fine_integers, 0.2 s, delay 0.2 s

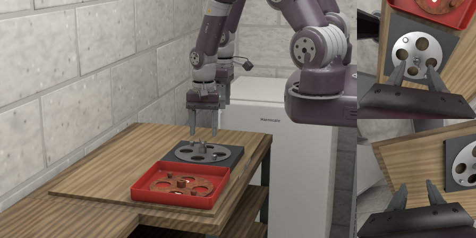R 393 -214 141, -1 0 -100, 0 100 0, 50. L 397 6 108, 0 0 -100, 99 12 0, 54. Base. Camera -52 1535 601, 31 -91 -27, -95 -32 -1
39339,-21366,14075,10,-31320,-37,4967,39744,646,10795,-20852,-23432,-29,5404,0,0,0

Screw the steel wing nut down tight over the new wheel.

39319,-21349,14093,9,-31328,-39,4967,35231,3097,16955,-20810,-23376,3,6691,8,11,2
